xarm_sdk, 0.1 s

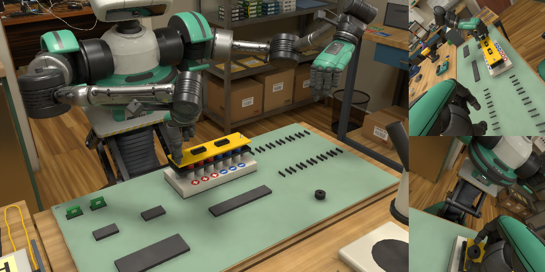R 478 -62 988, -1 0 -100, -96 26 1, 18, tips 15 23 125, 15 70 125, 6 43 74, -10 40 66, -22 39 59. L 529 333 1064, 0 1 -100, -20 98 1, 11, tips 15 -29 124, 16 -65 126, 6 -43 74, -10 -40 66, -22 -39 60. Base. Camera 1207 -392 1475, -76 43 -49, 50 87 -3
right.set_servo_cartesian([478.2, -62.4, 987.9, 179.5, 0.1, -105.3])
right.set_gripper_position(163)
right.move_thumb(15.2, 23.4, 124.6)
right.move_index(15.2, 70.3, 125.2)
right.move_middle(6.5, 43.3, 74.4)
right.move_ring(-10.1, 40.3, 66.2)
right.move_little(-21.6, 38.6, 59.3)
left.set_servo_cartesian([528.8, 333.5, 1063.6, 179.6, 0.2, -168.4])
left.set_gripper_position(94)
left.move_thumb(14.7, -28.7, 124.4)
left.move_index(15.6, -65.4, 125.5)
left.move_middle(6.2, -43.2, 74.1)
left.move_ring(-9.9, -40.4, 65.6)
left.move_little(-21.6, -38.5, 59.9)
base.move(0.0, 0.0, 0.0)

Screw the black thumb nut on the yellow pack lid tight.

right.set_servo_cartesian([478.6, -61.7, 988.2, 179.9, -0.2, -105.6])
right.set_gripper_position(147)
right.move_thumb(15.3, 26.5, 124.6)
right.move_index(15.2, 68.2, 125.2)
right.move_middle(6.4, 43.4, 73.9)
right.move_ring(-10.1, 40.0, 65.7)
right.move_little(-21.3, 38.4, 59.4)
left.set_servo_cartesian([528.8, 333.9, 1063.5, 179.6, 0.2, -168.4])
left.set_gripper_position(97)
left.move_thumb(14.8, -28.8, 124.4)
left.move_index(15.4, -64.5, 125.5)
left.move_middle(6.1, -43.2, 74.3)
left.move_ring(-10.0, -40.5, 65.5)
left.move_little(-21.1, -38.9, 59.5)
base.move(0.1, 0.1, 0.0)
